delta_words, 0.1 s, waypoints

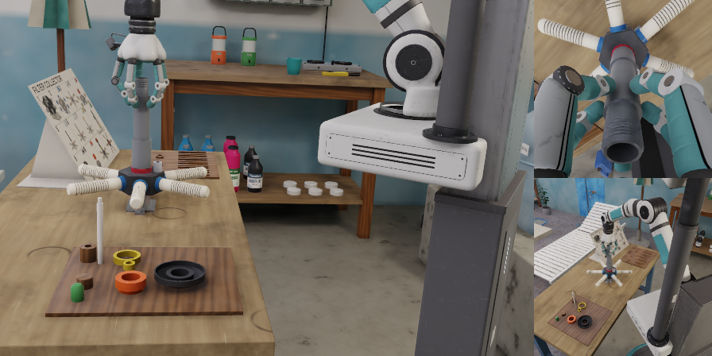R -272 234 1425, 0 100 0, 100 0 3, 36, tips 0 -26 146, 24 -8 146, 16 21 146, -16 21 146, -25 -9 147. Base. Camera 482, 2 27 96, 100 -6 0

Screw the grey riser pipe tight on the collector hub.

R right 1 up 1 ccw 20 open 15t500492500i508497499m503505500r497506499l492498499 B500500500
